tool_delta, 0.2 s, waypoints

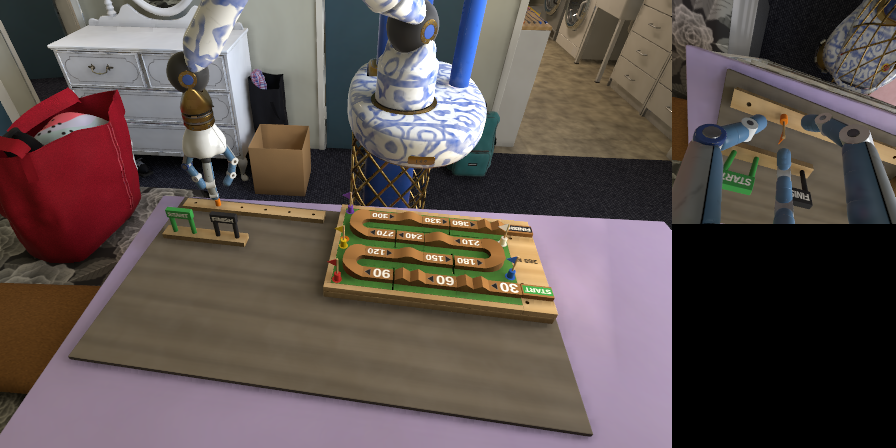R -270 519 746, 0 100 0, 96 0 -28, 46, tips 0 -31 147, 27 15 146, -27 15 147. Base. Camera 594, 0 65 76, 100 0 0

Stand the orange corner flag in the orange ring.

R500501521500500500500t500500500i499499500m499500500
